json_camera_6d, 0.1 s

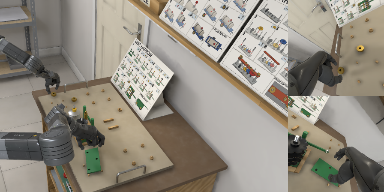R -227 210 1522, 8 80 59, 97 -21 15, 59, tips 15 11 124, 24 84 126, 6 84 125, -10 40 66, -21 39 60. L -490 -35 1912, -9 82 57, -53 44 -72, 23, tips 15 -20 124, 15 -73 126, 6 -43 74, -10 -40 67, -21 -39 60. Base. Camera 1157, 9 -82 -56
{"right": {"position": [-0.227, 0.210, 1.522], "rotation": [-0.242, -0.563, 0.790, 0.967, -0.208, 0.148], "gripper": 0.059, "thumb": [0.015, 0.011, 0.124], "index": [0.024, 0.084, 0.126], "middle": [0.006, 0.084, 0.125], "ring": [-0.010, 0.040, 0.066], "little": [-0.021, 0.039, 0.060]}, "left": {"position": [-0.490, -0.035, 1.912], "rotation": [0.842, 0.370, -0.393, -0.531, 0.440, -0.724], "gripper": 0.023, "thumb": [0.015, -0.020, 0.124], "index": [0.015, -0.073, 0.126], "middle": [0.006, -0.043, 0.074], "ring": [-0.010, -0.040, 0.067], "little": [-0.021, -0.039, 0.060]}, "base": [0.000, 0.000, 0.000]}

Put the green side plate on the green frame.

{"right": {"position": [-0.226, 0.232, 1.523], "rotation": [-0.210, -0.566, 0.797, 0.972, -0.208, 0.108], "gripper": 0.060, "thumb": [0.015, 0.010, 0.124], "index": [0.024, 0.085, 0.126], "middle": [0.006, 0.084, 0.125], "ring": [-0.010, 0.040, 0.066], "little": [-0.021, 0.039, 0.060]}, "left": {"position": [-0.490, -0.035, 1.912], "rotation": [0.842, 0.369, -0.393, -0.531, 0.440, -0.724], "gripper": 0.023, "thumb": [0.015, -0.020, 0.125], "index": [0.015, -0.073, 0.126], "middle": [0.006, -0.043, 0.074], "ring": [-0.010, -0.040, 0.067], "little": [-0.021, -0.039, 0.060]}, "base": [0.000, 0.000, 0.000]}
